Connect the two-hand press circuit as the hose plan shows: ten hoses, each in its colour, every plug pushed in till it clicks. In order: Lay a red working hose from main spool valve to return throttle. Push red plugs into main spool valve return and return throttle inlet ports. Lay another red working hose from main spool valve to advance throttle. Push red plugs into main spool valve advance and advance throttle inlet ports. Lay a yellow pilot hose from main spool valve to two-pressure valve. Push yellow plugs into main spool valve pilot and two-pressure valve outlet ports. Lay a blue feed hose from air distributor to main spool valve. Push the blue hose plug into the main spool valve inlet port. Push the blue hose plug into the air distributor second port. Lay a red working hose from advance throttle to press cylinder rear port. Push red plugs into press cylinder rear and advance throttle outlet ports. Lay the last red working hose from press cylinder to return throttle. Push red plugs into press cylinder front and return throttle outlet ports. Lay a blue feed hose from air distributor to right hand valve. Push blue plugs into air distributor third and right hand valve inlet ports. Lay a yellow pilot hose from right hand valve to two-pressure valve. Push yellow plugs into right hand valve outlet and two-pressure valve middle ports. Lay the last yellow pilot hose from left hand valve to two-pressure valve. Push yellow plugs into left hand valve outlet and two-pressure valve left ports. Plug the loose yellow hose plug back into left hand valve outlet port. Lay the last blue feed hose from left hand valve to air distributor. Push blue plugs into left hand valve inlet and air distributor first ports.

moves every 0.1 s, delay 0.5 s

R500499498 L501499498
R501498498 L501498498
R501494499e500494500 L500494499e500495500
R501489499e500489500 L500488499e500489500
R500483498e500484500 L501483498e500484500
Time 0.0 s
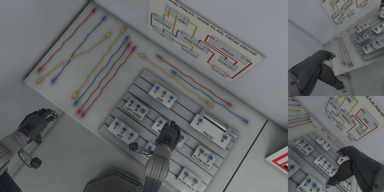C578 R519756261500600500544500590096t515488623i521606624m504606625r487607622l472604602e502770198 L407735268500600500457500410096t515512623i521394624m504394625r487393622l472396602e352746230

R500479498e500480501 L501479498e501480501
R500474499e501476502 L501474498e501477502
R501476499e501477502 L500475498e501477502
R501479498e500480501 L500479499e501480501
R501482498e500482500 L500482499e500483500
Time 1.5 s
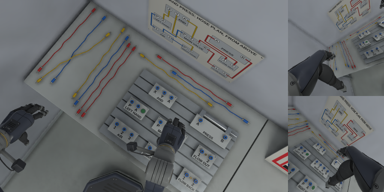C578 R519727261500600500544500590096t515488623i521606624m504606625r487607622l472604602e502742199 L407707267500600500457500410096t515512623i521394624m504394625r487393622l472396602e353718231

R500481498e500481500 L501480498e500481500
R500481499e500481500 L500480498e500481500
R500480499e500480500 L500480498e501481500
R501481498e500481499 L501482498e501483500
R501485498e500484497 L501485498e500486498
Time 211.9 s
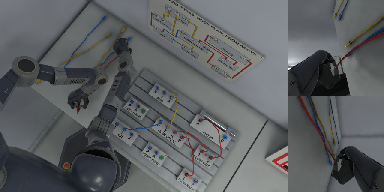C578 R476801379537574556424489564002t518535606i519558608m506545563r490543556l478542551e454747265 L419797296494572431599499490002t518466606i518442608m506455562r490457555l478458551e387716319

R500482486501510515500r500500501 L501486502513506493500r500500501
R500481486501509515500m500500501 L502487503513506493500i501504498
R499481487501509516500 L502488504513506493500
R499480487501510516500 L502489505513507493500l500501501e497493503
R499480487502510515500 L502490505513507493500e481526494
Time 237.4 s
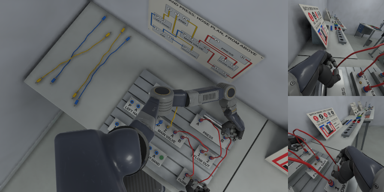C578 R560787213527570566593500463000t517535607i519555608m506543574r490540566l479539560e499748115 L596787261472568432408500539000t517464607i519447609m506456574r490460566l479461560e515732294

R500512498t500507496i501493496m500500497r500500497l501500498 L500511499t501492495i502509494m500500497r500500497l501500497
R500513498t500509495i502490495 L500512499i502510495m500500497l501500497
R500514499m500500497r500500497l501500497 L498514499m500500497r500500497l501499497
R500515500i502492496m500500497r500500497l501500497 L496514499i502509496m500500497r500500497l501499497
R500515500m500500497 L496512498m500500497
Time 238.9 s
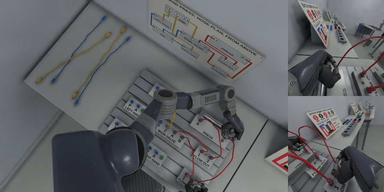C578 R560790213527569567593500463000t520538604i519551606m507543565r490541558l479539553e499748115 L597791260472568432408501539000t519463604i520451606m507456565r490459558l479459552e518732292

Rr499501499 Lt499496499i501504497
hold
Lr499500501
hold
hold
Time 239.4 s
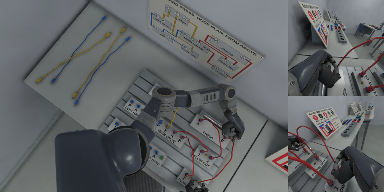C578 R560789213527570567593500463000t519538606i519551607m507545563r490542556l478541551e499748114 L596790261472568432408500539000t519462606i519450608m507455563r490457556l478458551e516731293

hold
R499505499
R499507499
R499509499 Lm500500501l500500501
R500512498
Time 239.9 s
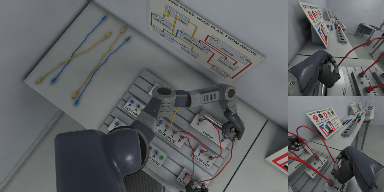C578 R560789213527570567593500463000t519538606i519551607m507545563r489543555l478542551e499748114 L596789261472568432408500539000t518462606i519449609m507455563r490457556l478458551e516731293

R500515498
R500517497
R500514495
R500513492
R499513492
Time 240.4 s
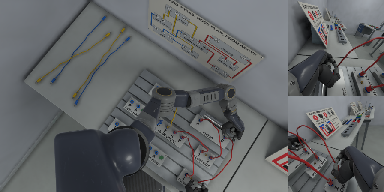C578 R560790213527569567593500463000t520538605i520551606m507545563r489543555l478542551e498748115 L596789261472568432408500539000t518462606i519449609m507455563r489457557l478458551e516731293

R497513494
R496513496
R496513498e504501501
R498513499
R500513500
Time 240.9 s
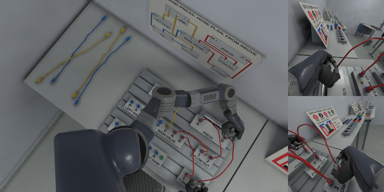C578 R560792213527569568593500463000t520538604i520550606m507545563r489543555l478542551e498748115 L596789261472568432408500539000t518462606i519449609m507455564r489457557l478458552e517731293

R502512499
R503512497
R502512495
R501512493
R499512492
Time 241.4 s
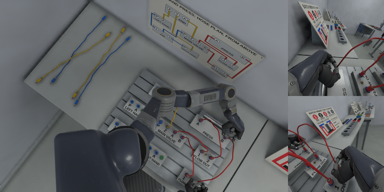C578 R560792214527569567593500463000t520538604i520551605m507545563r489543555l478542551e499749116 L596789261472568432408500539000t518462606i519449608m507455564r489457557l478458552e517731293

R498511492
R497504494
R497497495
R498496496
hold
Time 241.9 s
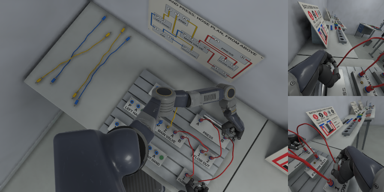C578 R561792214527569568593500463000t520538604i520550605m507545563r489543555l478542551e499748115 L596789261472568432408500539000t518462606i519449609m507455564r489457557l478458552e517731293

hold
hold
Rt499504497i501497497m500500502r500499502l501500501 Lt499499499i500500497m500500502r500501501l501501501
Rt498496500i499508500m500499505r500499504l501498505 Lt499506501i499491499m500501505r500501503l501503503
Rt498490501i498515501m500497508r501498508l500499506 Lt499510502i498485500m500501508r500501505l501502506
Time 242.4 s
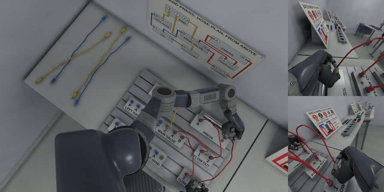C578 R560790213527570566593500463000t519538606i519551607m507545563r489543555l478542551e499748114 L596789261472568432408500539000t518462606i519449608m507455564r489457557l478458552e516732294

Rt498488502i498516501m500499508r500499505l501498507 Lt499511502i498486500m500501504r500501504l500501504
Ri499510501m499500506 Li499492500m500500502
Rt500497500i500503500m499501504r500500502 Lt500502499m500500504r500500502l501500502
Rm500500502r500500502l500500501 Ll501500502
Rr500500502 Lr500500502
Rr500500502 Lr500500502l500500502
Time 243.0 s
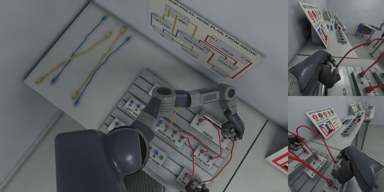C578 R560790212527570566593500463005t518532606i518561607m507543569r490541561l478540556e499748114 L596789261472568432408500539007t518469607i518438608m507456570r490458561l478461556e516731293

R499499498 L499498500l500500501
R496493493 L500491503r500501501
R492485486 L501482506
R488478480500500497500 L499473508501500498500
R484473475500500494500e505483471 L496466509501499495500r500501501
R480468471500499493500e506478467 L492459510501499493500
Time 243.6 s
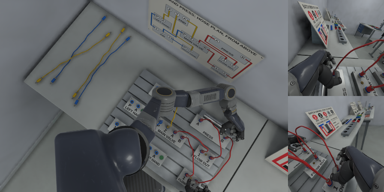C578 R560790212527570566593500463014t518527607i518567608m506543574r490541565l478539559e499748114 L596789261472568432408500539013t517473606i517433608m507456575r490458565l478461559e516731294

R479465470500499492500e504475467 L490454509501499493500
R484460473500500491500e503476472 L489452506502499492500e477495513
R492455480500500491500e502480478 L487452501502499492500e477496511
R504453491500499491500e501490489 L485454493501499492500e478499507
R516453500500499491500 L484456485501499492500
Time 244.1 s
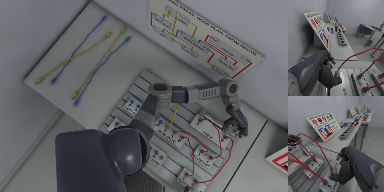C578 R554779202531568566593494463014t518527607i518567608m506543574r490541566l478539559e500740100 L596776265476570433407505538013t517473606i517433608m507456575r490460566l478461560e509730299

R524456508500500491500 L483460476501499493500
R528459513500500490500e500519520 L482464470501499493500
R530460515500500490500e502522526 L482467466501499492500
R530461515500500491500e500524533 L482469463501499492500
R530461515500500491500e496527540 L482470462501499492500
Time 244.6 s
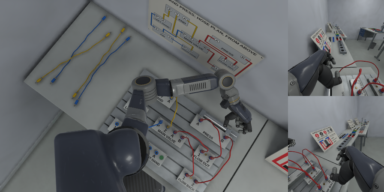C578 R552755192541563566591479464014t518527607i518567608m506543574r490541566l478539559e501732091 L590750266489575435408518536013t517473606i517433608m507456575r490460566l478461560e495729304

R530461515500500491500e489528551 L481471462501499492500
R530461516500500491500e488526559 L481471463501499492500
R530462516500500490500e491521564 L482472464501499492500
R527465514500500490500 L484475467501499492500
R525469512500500491500 L486478470501499492500
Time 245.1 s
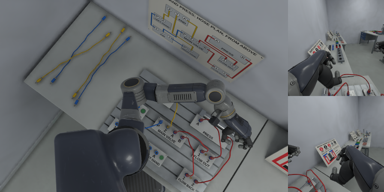C578 R568732200550556566586464465014t518527607i518567608m506543574r490541566l478539559e500745107 L581731248502578438411530534013t517473606i517433608m507456575r490460566l478461560e488732302

R521474510501499492500 L487481474501500493500e508498502
R516479508501500493500 L489484479501500495500
R509487504 L494491488500500497500
L498497496
hold
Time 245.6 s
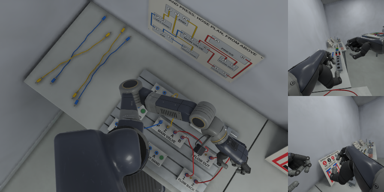C578 R585712208559547566579449466014t518527607i518567608m506543574r490541566l478539559e495754142 L573717229516579440416542533013t517473606i517433608m507456575r490460566l478461560e489733301

hold
hold
hold
R498501499 L499501499
hold
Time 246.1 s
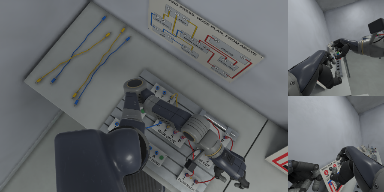C578 R591704211562542566575444466014t518527607i518567608m506543574r490541566l478539559e495754153 L570711222521578441419547533013t517473606i517433608m507456575r490460566l478461560e491732302

hold
hold
B500501502
B500502507
B499504514
